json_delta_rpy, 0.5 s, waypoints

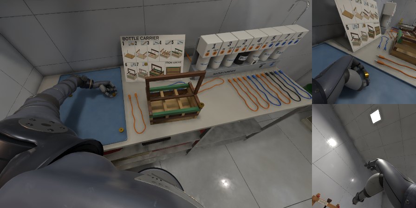R 418 18 907, 98 20 -2, 1 5 100, 96, tips 15 -12 123, 21 106 124, 4 106 125, -13 107 122, -28 104 102. L 468 505 20, -11 -70 -71, -99 15 0, 10, tips 15 -28 124, 15 -62 125, 7 -44 71, -10 -41 62, -21 -40 56. Base. Head 25 55. Camera 116 30 644, 52 24 -82, 42 -91 0

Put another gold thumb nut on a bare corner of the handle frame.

{"right": {"position": {"x": 0.0, "y": -0.2, "z": 0.0}, "index": {"index_x": 0.0, "index_y": -0.1, "index_z": 0.0}, "ring": {"ring_x": 0.0, "ring_y": -0.1, "ring_z": 0.0}}, "left": {"position": {"x": 0.1, "y": 0.2, "z": 17.2}, "rotation": {"roll": 0.4, "pitch": 0.2, "yaw": 0.0}, "grip": 0.00, "thumb": {"thumb_x": 0.2, "thumb_y": -9.8, "thumb_z": -2.0}, "index": {"index_x": 1.2, "index_y": 8.9, "index_z": -2.3}, "middle": {"middle_x": 0.1, "middle_y": -0.1, "middle_z": -5.9}, "ring": {"ring_x": 0.1, "ring_y": -0.9, "ring_z": -5.5}, "little": {"little_x": -0.5, "little_y": -1.3, "little_z": -4.0}}, "head": {"pan": 0.1, "tilt": -0.1}}
